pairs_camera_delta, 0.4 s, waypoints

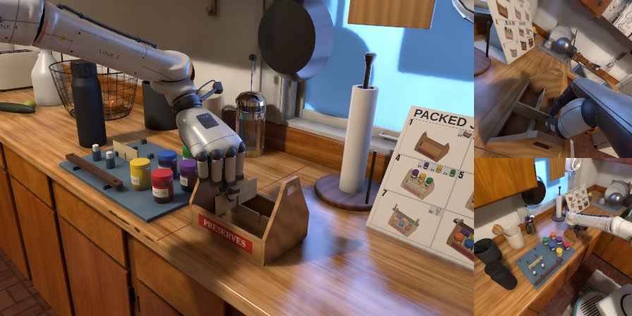R -22 75 863, 9 93 35, 63 22 -75, 0, tips 21 57 176, 24 75 178, 9 64 89, -14 60 80, -31 59 72. Base. Camera 495, 2 -92 -38

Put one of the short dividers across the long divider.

position x=+0 y=+32 z=+13 thumb thumb_x=+6 thumb_y=+35 thumb_z=-16 index index_x=+6 index_y=-36 index_z=-19 middle middle_x=+0 middle_y=+0 middle_z=+0 ring ring_x=+0 ring_y=+1 ring_z=-1 little little_x=+1 little_y=+0 little_z=+0 | base forward=+0 left=+0 turn_left=+0.0
